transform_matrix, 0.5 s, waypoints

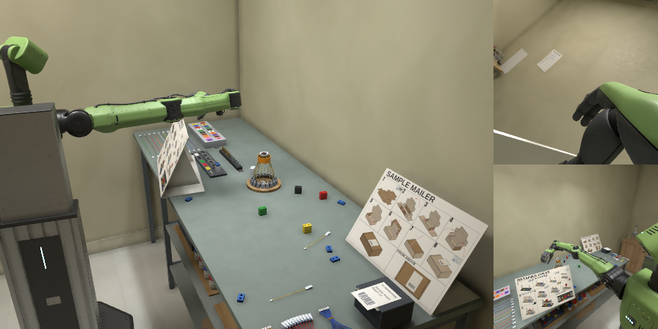R 329 -628 327, 56 40 -73, 42 63 66, 62, tips 15 9 124, 21 86 125, 4 86 125, -12 86 122. Base. Camera -1577 -325 913, 88 -25 -41, -28 -96 -1
matrix: -0.718 0.417 0.557 0.329 0.671 0.626 0.396 -0.628 -0.184 0.659 -0.730 0.327; gripper: 0.062; thumb: 0.015 0.009 0.124; index: 0.021 0.086 0.125; middle: 0.004 0.086 0.125; ring: -0.012 0.086 0.122
base: 0.000 0.000 0.000

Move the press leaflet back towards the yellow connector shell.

matrix: -0.795 0.114 0.596 0.334 0.387 0.852 0.353 -0.604 -0.467 0.511 -0.721 0.277; middle: 0.004 0.085 0.125
